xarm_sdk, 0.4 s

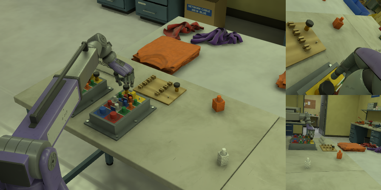R 605 427 109, 0 0 -100, 69 -73 1, 19, tips 14 21 121, 15 74 123, 6 36 86, -8 31 78, -18 32 70. Base. Camera -58 -935 1115, 39 72 -58, 87 -50 -3
arm.set_servo_cartesian([605.1, 426.7, 109.1, 179.7, -0.1, 43.4])
arm.set_gripper_position(172)
arm.move_thumb(14.4, 20.9, 121.5)
arm.move_index(15.3, 73.8, 122.8)
arm.move_middle(6.5, 35.6, 85.6)
arm.move_ring(-8.3, 31.1, 78.0)
arm.move_little(-18.3, 32.2, 70.1)
base.move(0.0, 0.0, 0.0)

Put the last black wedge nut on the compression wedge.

arm.set_servo_cartesian([654.5, 417.4, 122.7, 179.6, 0.0, 56.4])
arm.set_gripper_position(168)
arm.move_thumb(14.4, 21.0, 121.5)
arm.move_index(15.1, 74.0, 122.8)
arm.move_middle(6.5, 35.9, 86.4)
arm.move_ring(-8.3, 30.8, 77.0)
arm.move_little(-17.8, 32.0, 69.7)
